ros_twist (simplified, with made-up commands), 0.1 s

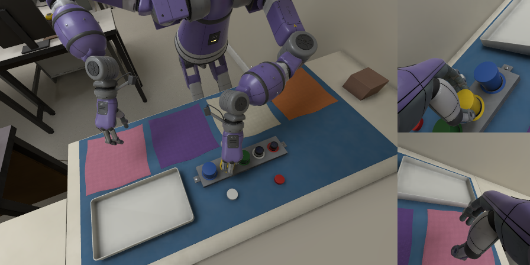R 328 -485 139, 1 1 -100, 84 -54 0, 50, tips 15 14 125, 24 79 126, 6 79 126, -10 40 66. L 545 -178 55, 1 -2 -100, -91 40 -2, 36, tips 15 -20 124, 24 -69 125, 8 -72 125, -10 -43 56. Base. Camera 773 -317 674, -52 13 -84, 37 93 -9

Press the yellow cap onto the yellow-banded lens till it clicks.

right_twist: {linear: {x: 0.000, y: 0.000, z: 0.000}, angular: {x: 0.00, y: 0.00, z: 0.00}}
right_gripper: {position: 0.050}
right_thumb: {thumb_x: 0.000, thumb_y: 0.000, thumb_z: 0.000}
right_index: {index_x: 0.000, index_y: 0.000, index_z: 0.000}
right_middle: {middle_x: 0.000, middle_y: 0.000, middle_z: 0.000}
right_ring: {ring_x: 0.000, ring_y: 0.000, ring_z: 0.000}
left_twist: {linear: {x: -0.001, y: 0.001, z: 0.027}, angular: {x: 0.00, y: 0.00, z: 0.00}}
left_gripper: {position: 0.021}
left_thumb: {thumb_x: 0.000, thumb_y: 0.000, thumb_z: 0.000}
left_index: {index_x: 0.000, index_y: 0.000, index_z: 0.000}
left_middle: {middle_x: 0.000, middle_y: 0.000, middle_z: 0.000}
left_ring: {ring_x: 0.000, ring_y: 0.000, ring_z: 0.000}
cmd_vel: {linear: {x: 0.000, y: 0.000}, angular: {z: 0.00}}
